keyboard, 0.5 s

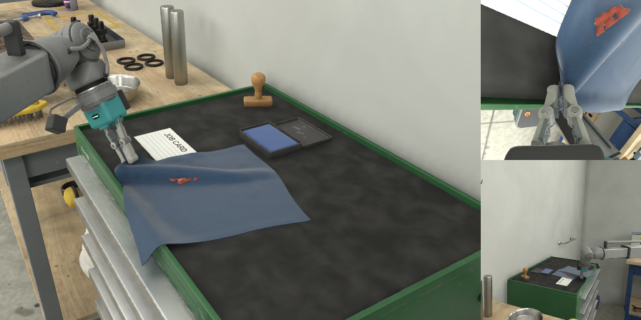R -192 414 753, 40 88 -24, 76 -47 -46, 2. Camera 448, 0 49 87, 100 1 0

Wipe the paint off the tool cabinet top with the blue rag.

> z2
